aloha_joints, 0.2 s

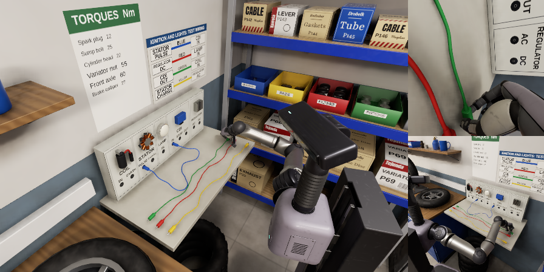R joints 125 107 68 100 -134 -71 2, 374 -606 13, -17 -53 -83, 95 -30 0, 4, tips 13 26 104, 13 50 106, 6 36 62, -8 34 55. Torso joints 659. Base. Camera 234 553 810, 20 -80 -56, -97 -25 1
[2.182, 1.875, 1.188, 1.752, -2.342, -1.232, 0.038, 0.05, 0.013, 0.026, 0.104, 0.013, 0.050, 0.106, 0.006, 0.036, 0.062, -0.008, 0.034, 0.055, 0.659, 0.000, 0.000, 0.000]

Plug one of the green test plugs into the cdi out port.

[2.183, 1.875, 1.189, 1.752, -2.341, -1.234, 0.037, 0.00, 0.013, 0.033, 0.102, 0.014, 0.043, 0.103, 0.006, 0.036, 0.060, -0.008, 0.034, 0.053, 0.659, 0.000, 0.000, 0.000]
